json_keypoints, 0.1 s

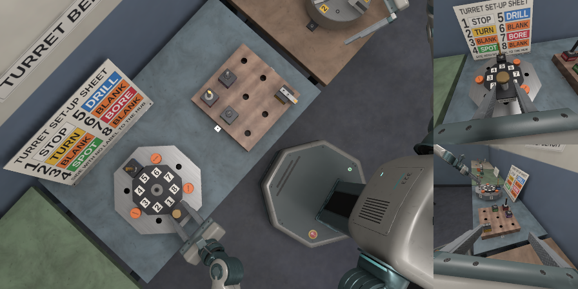R 464 -384 287, 47 67 -57, 82 -57 0, 128. L 577 337 161, 73 -15 -66, -20 -98 0, 48. Camera 555 160 1221, 3 -6 -100, -86 -51 1
{"right": {"points": [407.6, -464.4, 355.3, 403.3, -341.2, 286.9, 524.5, -426.1, 286.4]}, "left": {"points": [488.8, 355.5, 240.4, 569.8, 303.9, 160.9, 583.6, 370.1, 160.8]}}

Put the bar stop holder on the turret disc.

{"right": {"points": [407.6, -464.8, 355.2, 403.4, -341.6, 287.0, 524.5, -426.5, 286.4]}, "left": {"points": [486.1, 367.2, 226.1, 568.4, 321.0, 146.7, 580.1, 377.3, 146.8]}}
